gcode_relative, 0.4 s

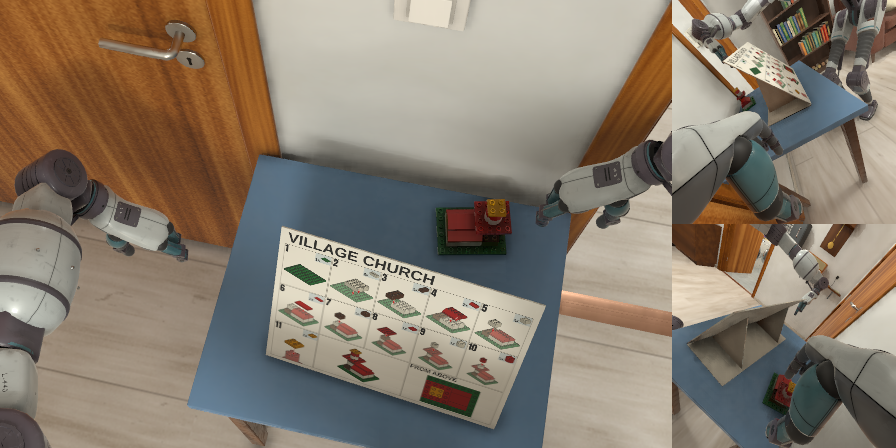R 614 -341 227, 0 1 -100, 30 95 1, 49, tips 21 10 153, 21 106 155, 9 54 93. L 810 339 95, 0 0 -100, 40 92 0, 50, tips 21 -10 153, 21 -106 155, 9 -54 93. Base. Camera 227 138 1449, 37 -8 -93, -28 -96 -2

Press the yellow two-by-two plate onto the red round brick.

M2
